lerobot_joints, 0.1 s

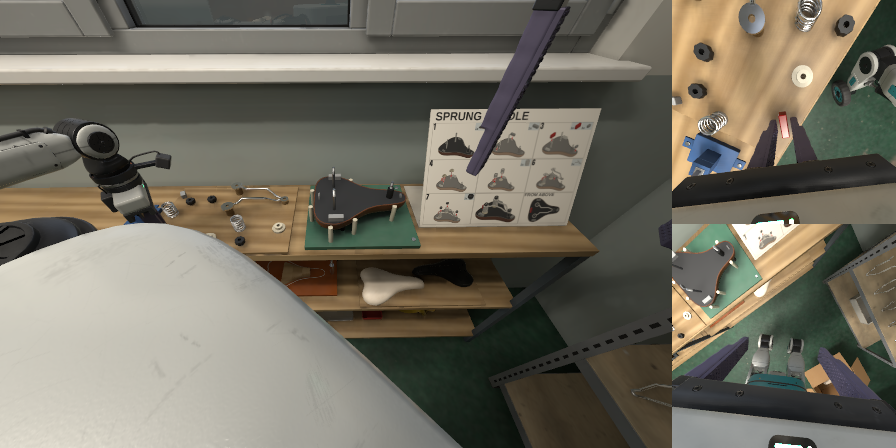R joints 138 8 -99 78 -43 98 -110, 372 10 353, 0 0 -100, 0 -100 0, 128. L joints 88 133 -96 110 89 -83 -33, 119 614 32, -1 -1 -100, -18 -98 1, 25. Torso joints 280. Base. Camera 130 53 469, 51 46 -73, 67 -75 0
{"right_j1.pos": 138.4, "right_j2.pos": 7.5, "right_j3.pos": -99.4, "right_j4.pos": 78.0, "right_j5.pos": -42.7, "right_j6.pos": 98.2, "right_j7.pos": -110.2, "right_grip.pos": 100, "left_j1.pos": 88.0, "left_j2.pos": 132.7, "left_j3.pos": -95.7, "left_j4.pos": 110.0, "left_j5.pos": 89.0, "left_j6.pos": -83.3, "left_j7.pos": -32.8, "left_grip.pos": 19, "t1.pos": 279.6, "forward.pos": 0.0, "left.pos": 0.0, "turn_left.pos": 0.0}

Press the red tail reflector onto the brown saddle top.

{"right_j1.pos": 138.4, "right_j2.pos": 7.6, "right_j3.pos": -99.4, "right_j4.pos": 78.0, "right_j5.pos": -42.7, "right_j6.pos": 98.2, "right_j7.pos": -110.2, "right_grip.pos": 100, "left_j1.pos": 88.1, "left_j2.pos": 132.6, "left_j3.pos": -96.5, "left_j4.pos": 110.0, "left_j5.pos": 88.7, "left_j6.pos": -82.6, "left_j7.pos": -32.7, "left_grip.pos": 19, "t1.pos": 279.6, "forward.pos": 0.0, "left.pos": 0.0, "turn_left.pos": 0.0}
